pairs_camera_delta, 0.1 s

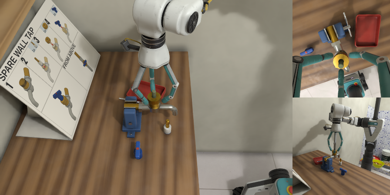R 25 -3 873, 3 67 74, 81 -45 37, 48, tips 0 -31 200, 26 15 200, -26 15 200. Base. Camera 777, -4 -67 -74

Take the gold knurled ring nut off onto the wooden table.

position x=+0 y=+0 z=+0 rotation rx=+0.1 ry=+1.9 rz=+2.0 grip=+1 thumb thumb_x=+0 thumb_y=+0 thumb_z=+0 index index_x=+1 index_y=+0 index_z=+0 middle middle_x=+0 middle_y=+0 middle_z=+0 | base forward=+0 left=+0 turn_left=+0.0
